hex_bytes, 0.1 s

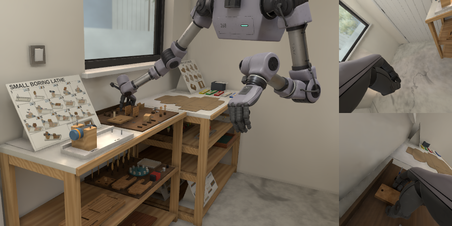R -266 467 1897, -23 97 12, 43 0 90, 53, tips 15 13 124, 24 80 125, 5 80 125, -11 40 66, -27 38 59. L 238 280 935, 12 99 -12, 85 -4 52, 0, tips 15 -41 124, 21 -51 125, 5 -50 125, -11 -51 122, -29 -52 109. Base. Camera 493, 1 25 97, 100 -4 0

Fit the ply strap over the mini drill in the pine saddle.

80080080080080080086480181F8007FF7E18008007E0800800800800800800800800800800800800800FFF800800800800800800800800800800800800800800800800800800
